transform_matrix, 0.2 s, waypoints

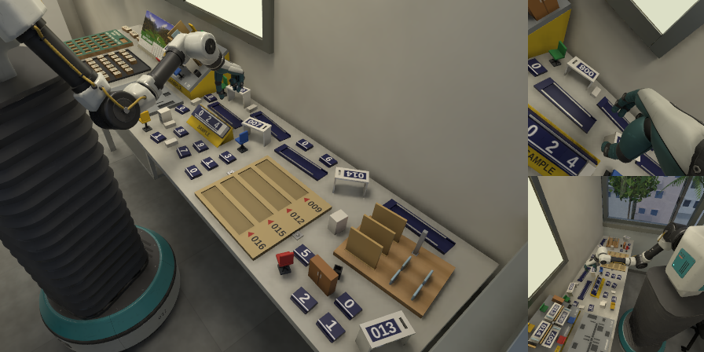R 502 -365 164, 0 0 -100, 98 -22 0, 54, tips 15 13 124, 24 82 125, 6 82 125, -10 40 66, -22 39 59. Base. Camera -373 -1005 754, 64 37 -68, 49 -87 -1
matrix: 0.216 0.976 -0.004 0.502 0.976 -0.216 0.003 -0.365 0.002 -0.004 -1.000 0.164; gripper: 0.054; thumb: 0.015 0.013 0.124; index: 0.024 0.082 0.125; middle: 0.006 0.082 0.125; ring: -0.010 0.040 0.066; little: -0.022 0.039 0.059
base: 0.000 0.000 0.000

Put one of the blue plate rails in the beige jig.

matrix: 0.292 0.956 0.004 0.532 0.956 -0.292 0.001 -0.336 0.003 0.004 -1.000 0.135; gripper: 0.057; thumb: 0.015 0.011 0.124; index: 0.024 0.083 0.125; middle: 0.006 0.083 0.125; ring: -0.010 0.040 0.067; little: -0.021 0.039 0.059
